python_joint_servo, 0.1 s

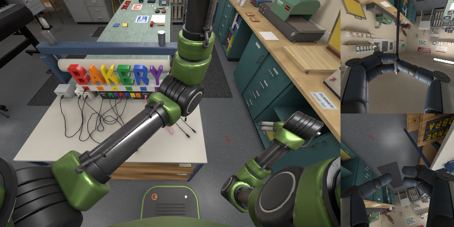R joints 43 7 135 -11 -104 -120, 423 -487 162, 49 11 -86, 11 98 19, 18, tips 0 -18 130, 12 17 130, -12 17 130. L joints -42 81 100 -51 -100 -99, 608 -109 770, 83 -52 -21, 53 85 0, 2, tips 0 9 125, 12 -10 130, -12 -10 131. Torso joints 572. Base. Head 0 55. Camera 106 -3 747, 57 0 -82, 0 -100 0
right.servo_j([0.747, 0.116, 2.350, -0.192, -1.811, -2.094])
right.gripper.move(0.018)
right.move_thumb(0.000, -0.018, 0.130)
right.move_index(0.012, 0.017, 0.130)
right.move_middle(-0.012, 0.017, 0.130)
left.servo_j([-0.733, 1.420, 1.747, -0.890, -1.749, -1.727])
left.gripper.move(0.002)
left.move_thumb(0.000, 0.009, 0.125)
left.move_index(0.012, -0.010, 0.130)
left.move_middle(-0.012, -0.010, 0.131)
torso.move(0.572)
base.move(0.000, 0.000, 0.000)
head.move(-0.001, 0.960)

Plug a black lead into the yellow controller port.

right.move_thumb(0.000, -0.018, 0.129)
right.move_index(0.012, 0.018, 0.130)
right.move_middle(-0.012, 0.018, 0.130)
left.gripper.move(0.000)
left.move_thumb(0.000, -0.007, 0.114)
left.move_index(0.012, 0.005, 0.120)
left.move_middle(-0.012, 0.008, 0.119)
